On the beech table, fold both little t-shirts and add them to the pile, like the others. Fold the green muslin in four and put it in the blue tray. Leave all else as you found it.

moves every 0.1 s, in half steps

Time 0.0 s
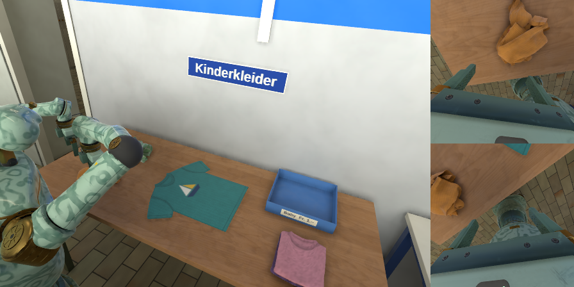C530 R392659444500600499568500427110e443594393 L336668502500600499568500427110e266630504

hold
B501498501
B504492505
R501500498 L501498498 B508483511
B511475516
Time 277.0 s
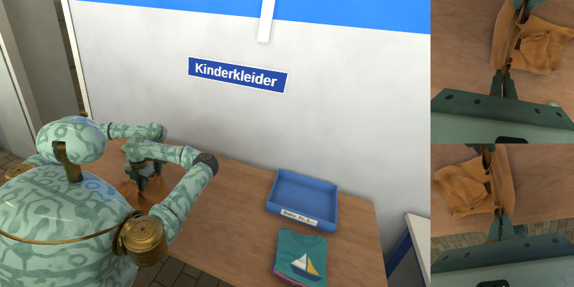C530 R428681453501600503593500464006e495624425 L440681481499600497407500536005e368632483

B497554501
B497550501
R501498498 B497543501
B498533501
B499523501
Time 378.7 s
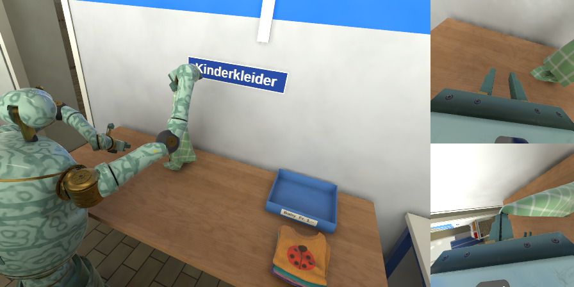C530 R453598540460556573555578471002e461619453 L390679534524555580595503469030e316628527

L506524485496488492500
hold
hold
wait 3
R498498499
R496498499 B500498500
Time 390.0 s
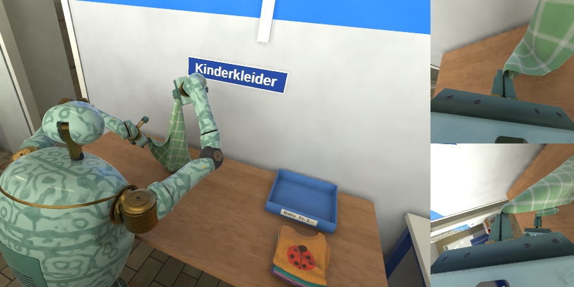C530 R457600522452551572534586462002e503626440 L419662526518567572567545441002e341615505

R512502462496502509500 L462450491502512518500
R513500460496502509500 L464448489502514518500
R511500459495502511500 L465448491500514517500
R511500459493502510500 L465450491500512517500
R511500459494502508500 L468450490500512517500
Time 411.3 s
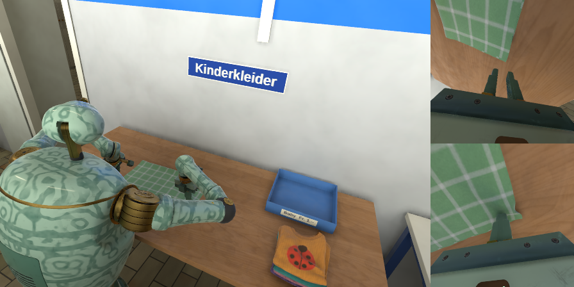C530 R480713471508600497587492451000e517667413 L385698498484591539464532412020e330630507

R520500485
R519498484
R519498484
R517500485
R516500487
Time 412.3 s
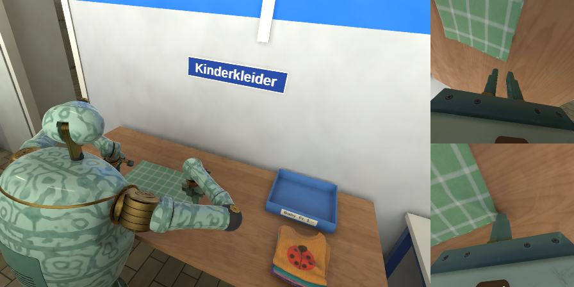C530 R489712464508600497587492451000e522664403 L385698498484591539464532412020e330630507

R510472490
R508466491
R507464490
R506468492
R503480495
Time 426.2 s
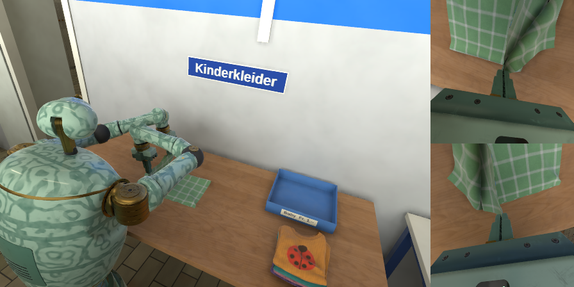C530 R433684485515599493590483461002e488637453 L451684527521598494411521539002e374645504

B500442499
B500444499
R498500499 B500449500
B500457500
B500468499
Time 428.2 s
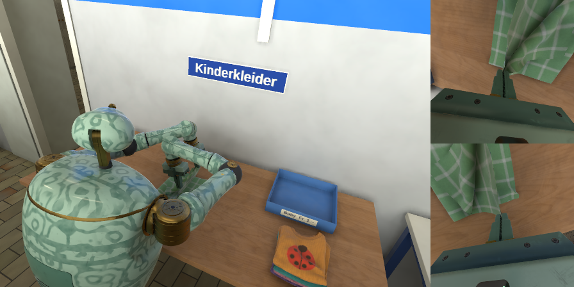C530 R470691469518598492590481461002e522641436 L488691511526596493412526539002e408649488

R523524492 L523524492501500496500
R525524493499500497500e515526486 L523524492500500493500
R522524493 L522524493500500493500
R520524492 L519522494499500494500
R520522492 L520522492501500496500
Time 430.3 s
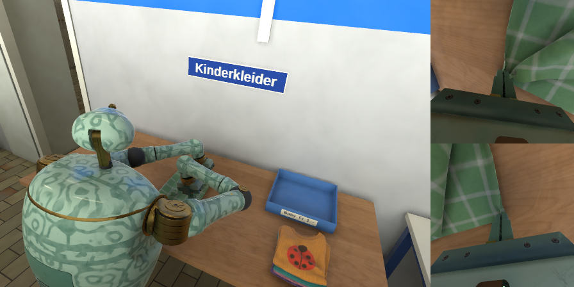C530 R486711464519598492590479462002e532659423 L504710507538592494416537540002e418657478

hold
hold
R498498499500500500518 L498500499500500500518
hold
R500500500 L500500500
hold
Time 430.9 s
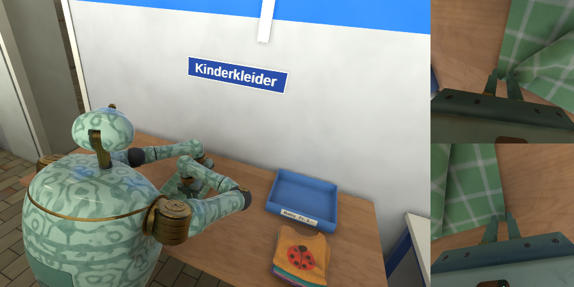C530 R486711465519598492590479462020e532659423 L504710507538592494416537540020e418657478

L501498498
hold
R503500495 L502500497
R510500492 L508500496
R516498491 L512498494
R518498491 L510498492
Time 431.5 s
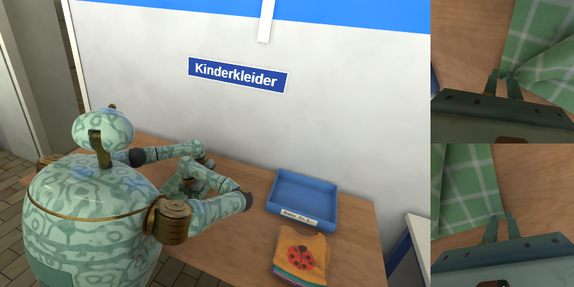C530 R488711464519598492590479462020e534659421 L505710506538592494416537540020e420656476

R516494491 L506494495
R510486492 L501486498
R507474493 L498476499
R505464493 L497464498
R505458493 L495458497
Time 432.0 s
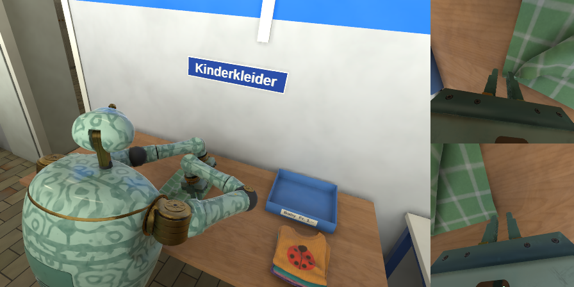C530 R491706462519598492590480462020e537655420 L506705505538592494416537540020e420654477

R505458493e508472498 L494456498
R506464492 L491460499
R506470492499500502500 L488464496
R504476491501500503500 L482468497499498502500
R507476490504500505500 L477470501499494504500
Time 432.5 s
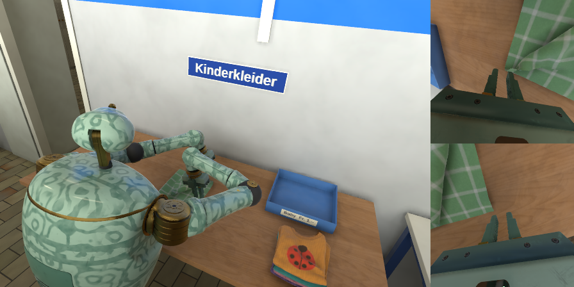C530 R492697460518598492590481462020e539648418 L503695505537593494415537539020e416652481

R508478488504500508500 L473470501499494504500
R508480488503502509500 L464472502500492507500e470488526
R507482490505502511500 L458472505502490508500e467486526
R508482488506502512500 L453472504500490510500e467486523
R509484487505500513500 L451474505499490509500
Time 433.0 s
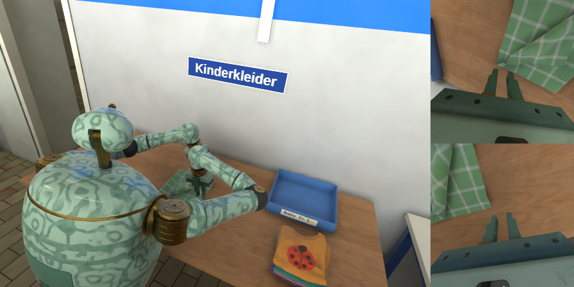C530 R495692457508600497591491460020e544648411 L493687506532595498410531532020e408649487

R509488487507500515500 L448476505499488512500
R505492489506502512500 L455480505500490510500
L476490500498494506500
R501498498499500502500
R500500500
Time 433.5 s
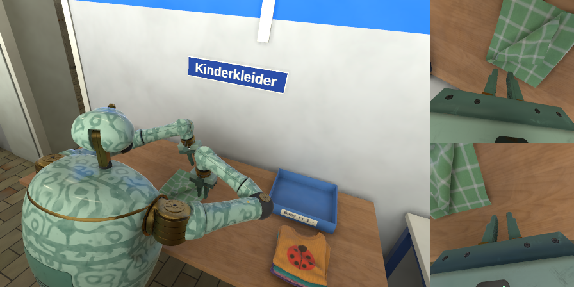C530 R496690455500600500591500459020e547649405 L485684507526597499407525525020e402647491

L500498500
hold
hold
L500498500
hold
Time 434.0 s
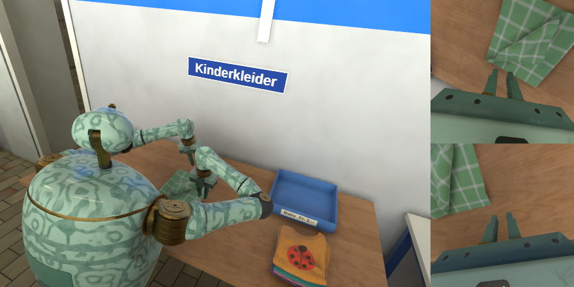C530 R496690455500600500591500459020e547649405 L485683507526597499407525525020e402647491

hold
R469498517499500497527 L486498510502504501526
R439500536499498494500e460496572 L472500522501506503500
R429500543497498493500e447496583 L464504531499508504500
R431502540497498493500 L468504529498508506500
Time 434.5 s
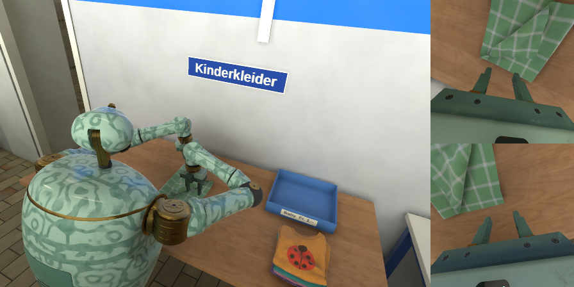C530 R484690462504600498592495460047e540649417 L479684512523597498407523530046e400647492

R435502538499498494500 L471504524498506506500
R439502536498500496500 L472506522499506504500
R440502534498500496500e446496553 L471510524499506504500
R443504533501498496500e445502547 L472510522499506504500
R447506531501498496500e447500541 L476510520499504504500
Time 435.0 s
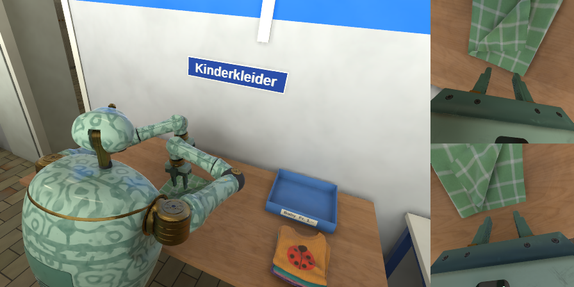C530 R468691472509599496592490461047e525646433 L472686518519598495408519535046e397647494

R449504528499498497500e448498537 L477510518501504503500
R453504526499498497500e451498532 L479512517501506503500
R456506525499500497500e451502529 L479514517
R459508525499500497500 L480516515499504504500
R461508521 L482516512
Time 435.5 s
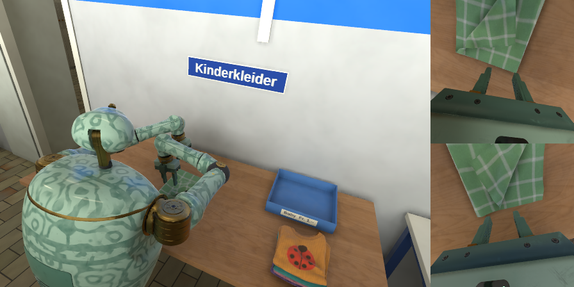C530 R456693479512599494592486462047e511646442 L466690523516599494409517538046e394649494

R466508518499498497500 L485516511499502502500
R470510516 L485516511499502502500
R471510514 L487516508
R475510512 L488516506502502501500
R480510511501500498500 L491516506
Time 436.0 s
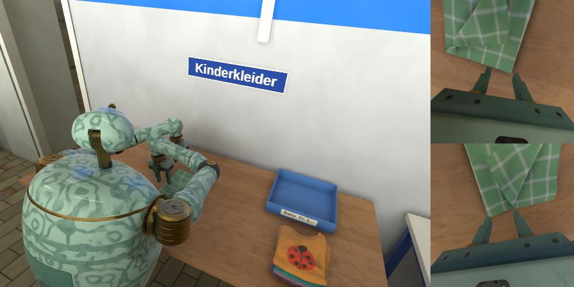C530 R448696483514599494592485463047e501647446 L463695526514599494410516540046e393651494

R483512507e478516504 L492518504
R484514506 L493520503
R487518505 L493522503
R489524505 L494524501
R491530503 L494528501
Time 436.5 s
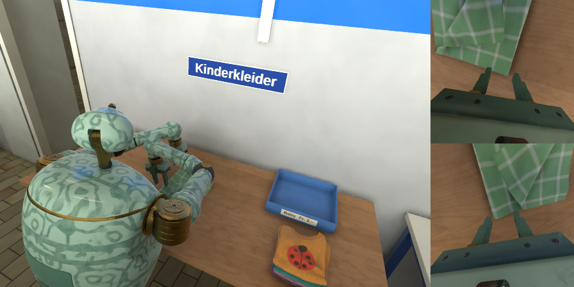C530 R445701485515599494592484463047e496651446 L461701526514599494410516540046e391655494

R493532503 L496530499
R496530499 L497528501
R498518499 L498518499
R498506499
hold
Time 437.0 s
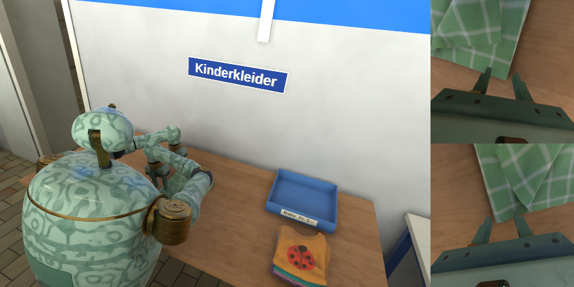C530 R443707485514599494592484463047e495656446 L461707526514599494410516540046e391658493

L500498500
hold
R500500500
R498508499500502500500 L501508498
R498518496 L503518499
R498522496500502500500 L503522499
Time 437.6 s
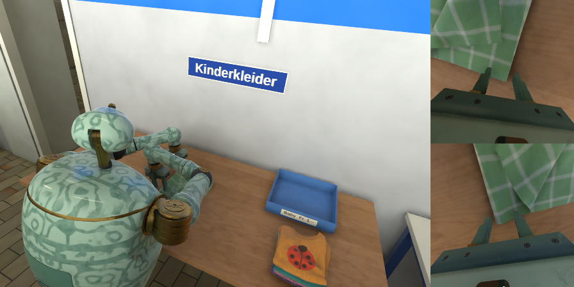C530 R443710485514599494591484462047e494657445 L461709527514599494410516540046e391659493

R498524499500504500500 L504522498
R497524498e495524494 L504522498
R498520496500502500500 L503522499
R499512497 L503512499
hold
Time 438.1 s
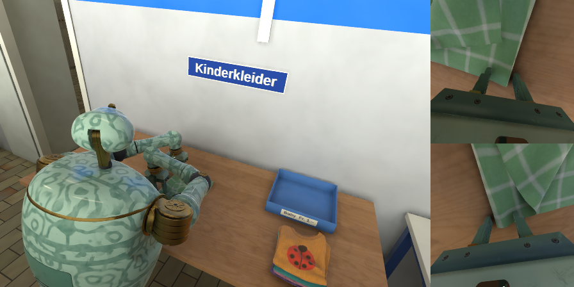C530 R443714485514599494590485460047e493661444 L462714527514599494410515540046e393661492

hold
hold
R500504500498502496492 L500502500498500496492
R500504500497502491500 L500500500496500492500
R499504502497500491492 L500502500497500491492
R499504502497500491492 L499500502497500491492
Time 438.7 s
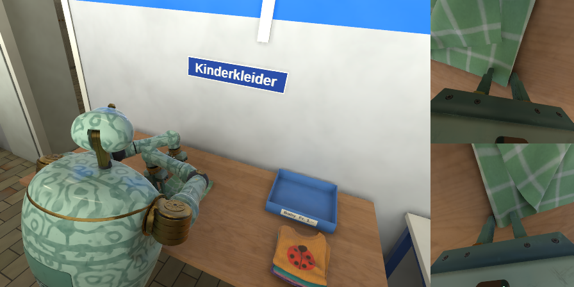C530 R442714485518598492589480460029e491660445 L462714527519598492411521540030e391662492

R500504500497500491492 L497502501496500492500
R500504500497500491492 L497500501496500492492
R500504500497500493492
R500504500499500497492 L500500500499500497492
R502502501500500500493
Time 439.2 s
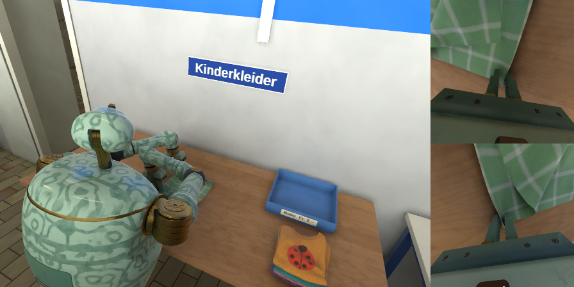C530 R442714485523597489588474461010e487658446 L461714527523597490412526539014e389663492

R502502501500500500495 L500498500500500500494
hold
R501502498500500500497 L500500500500500500497
hold
L500500500
hold
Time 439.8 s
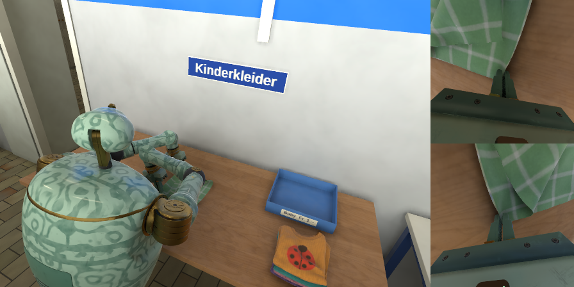C530 R443714485524597489588474461005e487658447 L461714527523597490412526539004e389663492

R499506497502500501497 L500498500500500500497
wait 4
L500500500
L500502500
hold
L500502500
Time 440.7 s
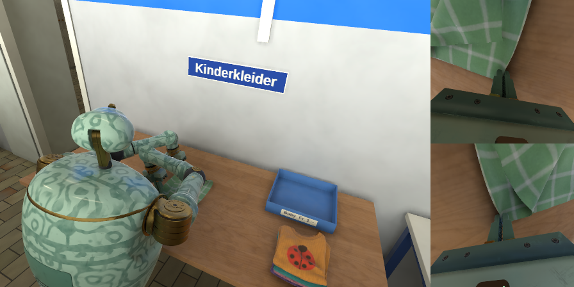C530 R443714485524597490588474461005e488657447 L461714527523597490412526539004e389663492

hold
hold
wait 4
R498500496 L500492500
R499492497 L503482499
R502488497 L504478498
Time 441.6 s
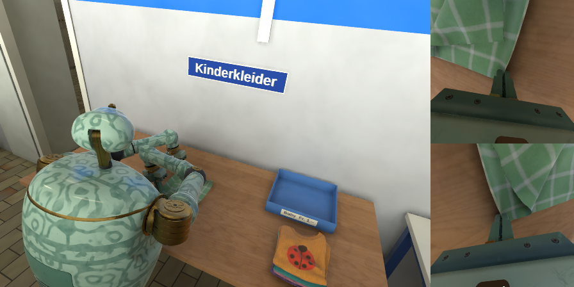C530 R443713485524597490588474461003e488657447 L462712527523597489412526539003e389663492

R505478496 L505476496
R506474495 L508476496
R509474494501500503500 L509476494501500503500
R512474494501500506500 L512474494504500505500
R516472491503500507500 L515472493504500508500
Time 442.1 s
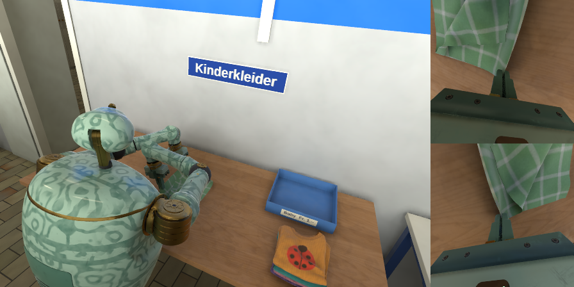C530 R445706484521597491589477460003e493652447 L464706526521597491411523540003e391659493

R517470490503500509500e537496492 L516472491503500509500
R517472490503500509500 L516474491503500509500
R512484494 L512484494504500505500
hold
R498498499500500500500
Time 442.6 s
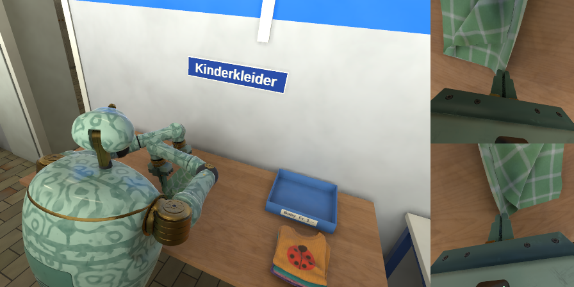C530 R448701482516598493590482460003e500651445 L467701524516598493410517540003e396655492

hold
hold
hold
hold
R509484494501500503500 L509484494
R518468488502500504500 L518468488
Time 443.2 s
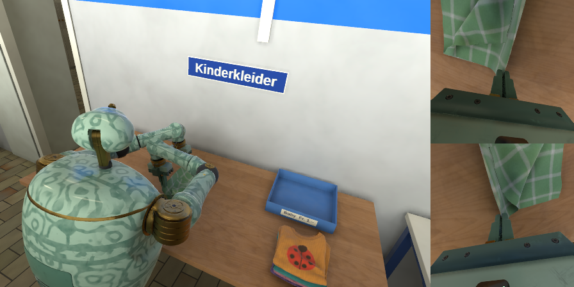C530 R449700482515599493590483460003e501650445 L468701524516598493410518540003e397654492

R522460486501500506500 L522460486498500499500
R522462486501500506500 L522460486
R519462486501500506500 L520462489
R518462488 L518460488
R515462489502500504500e523482492 L516462487499500497500
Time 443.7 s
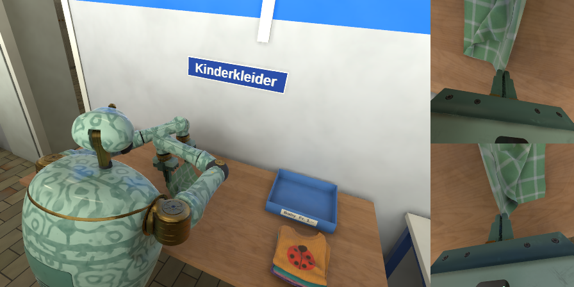C530 R455690479511599495591488460003e510643443 L474690521517598492410519540003e402648491

R514460487501500506500e524484490 L514462490
R512462489501500506500 L511462491
R511462491502500504500 L511460491501502498500
R507462490504500505500 L508460491499500497500
R506460492504500505500 L506460492499500497500
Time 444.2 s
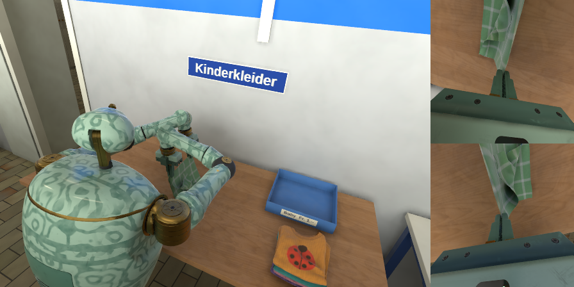C530 R458679476506600498591494459003e516638440 L477680519519598492411521540003e404643491

R506462492502500504500 L506462492
R506462492504500505500 L506462492499500497500
R504462491504500505500e514486490 L504462491499500497500
R504462491504500505500 L504462491501500496500
R503462492504500505500 L503460492
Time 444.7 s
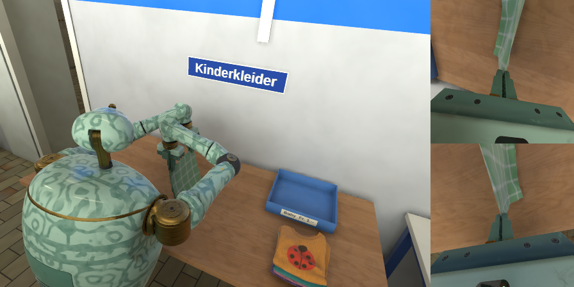C530 R460669474501600502591500459003e520632437 L478670517522597492411523540003e405638491

R501462491504500505500 L501462491501500498500e497474501
R502460490504500505500 L502460490502500497500
R502462490504500505500 L501462491
R500462490504500505500 L500462493501500496500
R498462492505500506500 L498462492501500496500
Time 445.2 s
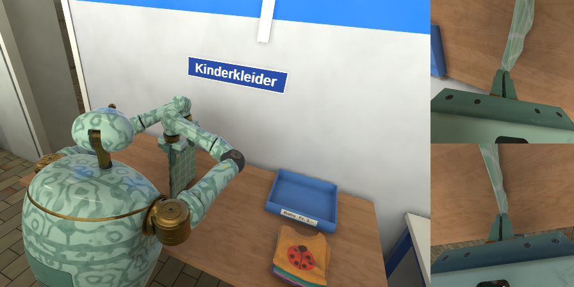C530 R460659472496600506591506459003e523625434 L479660515525597493412525540003e404632491

R498460492505500506500e508488491 L497460493501500496500
R498464492504500505500 L498462492501502496500
R496478495 L499478494
R497492498502500501500 L499492497
hold
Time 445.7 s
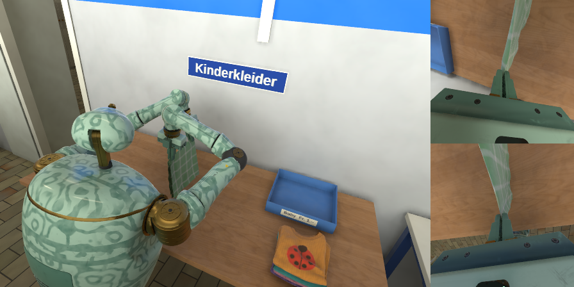C530 R460652471493599509591510460003e524622433 L479652513527596493413528541003e403628491

hold
hold
hold
hold
hold
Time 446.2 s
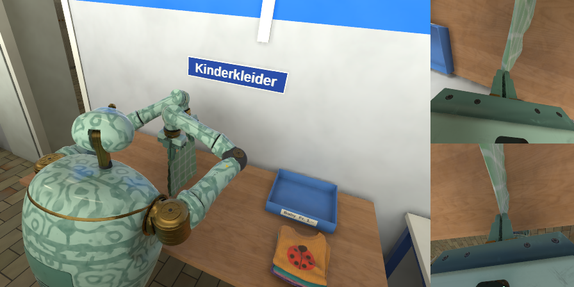C530 R460652471493599509591511460003e524623433 L479652513527596493413528541003e403628491

hold
hold
hold
hold
hold
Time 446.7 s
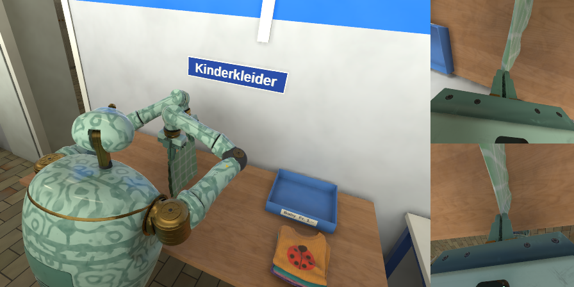C530 R460652471493599509591511460003e524623433 L479652513527596493413528541003e403628491

hold
hold
hold
hold
hold
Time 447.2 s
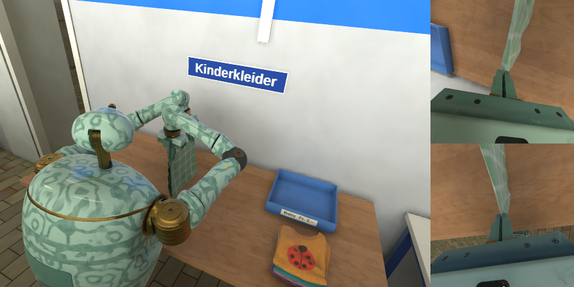C530 R460652471493599509591511460003e524623433 L479652513527596493413528541003e403628491

hold
hold
R506492499498492496500 L494490505500492500500
R513486499496484492500 L489484509498484499500
R513482499495482489500 L485480511499480497500
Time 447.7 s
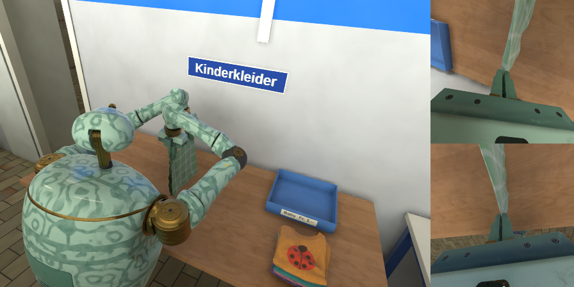C530 R461651471495600507593508465003e524621433 L478651514528596494411528535003e402627491

R513482502496482488500 L485482511499480497500
R515482503496482488500e493462493 L485482511497482498500
R517482504495482489500e495460489 L486482513497482498500
R517482504498482489500e495464489 L488482511498482496500
R517484504498482489500e495474494 L488484511499480497500
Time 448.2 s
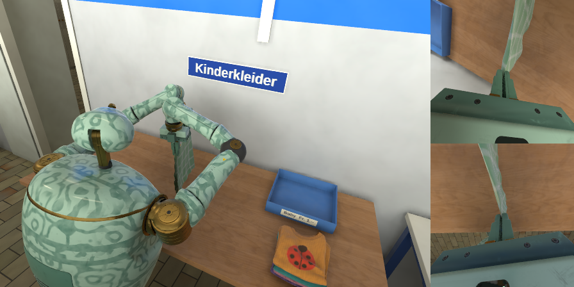C530 R466646472504600504598497481003e522612431 L474646518531595497407531519003e397625493

R517484507498480489500e490472493 L486484513499480497500
R519486508498480489500e492468490 L488486514498482496500
R518484510499482487500e492470490 L486482513499482494500
R518484510499482487500e489476495 L488484511499480494500
R518484510499480487500e491474492 L488486511499480494500
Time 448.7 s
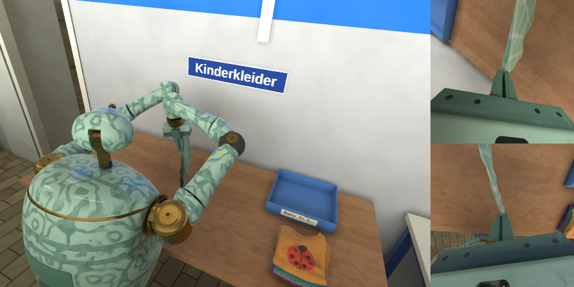C530 R471642475514599504599486499003e519604429 L471642521535594503406535501003e392623495

R519486511501480488500e494478491 L488488511501480496500
R520488514501480488500e495484494 L488488511501480496500
R521488515501482488500e492486497 L488488511499480494500
R520488516501482488500e496488495 L488488511499480494500
R521488515501480488500e497492498 L488488511501480496500
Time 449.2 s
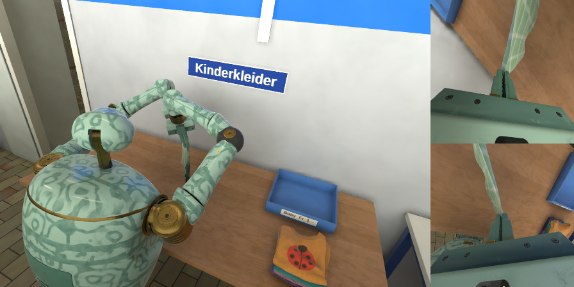C530 R476640479522597507596477515003e518600428 L468640524538592508409539485003e387623496

R520488516504480488500e499496497 L490488510501480496500
R522490518504480488500e498492496 L490490510502480494500
R521490519504480488500 L489490512502478494500
R520490521504480488500 L489488509502478494500
R521492522504480488500 L490490510502480494500
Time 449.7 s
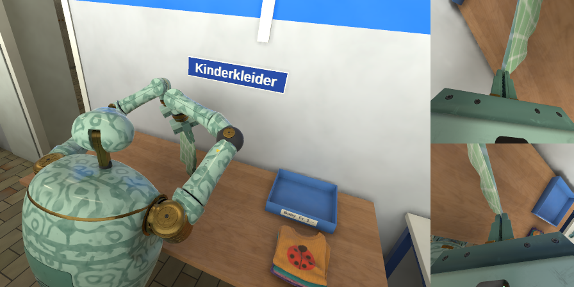C530 R482637485531594516587465534003e517600428 L465637528540590518417544467003e382622497

R523492523505480489500e506504499 L492492512502480494500
R523490526505478489500 L492492512503478492500
R523490526505478489500 L492490509505478493500
R522490528505480489500 L492492512505480493500
R523490530508480488500 L494492513505480493500
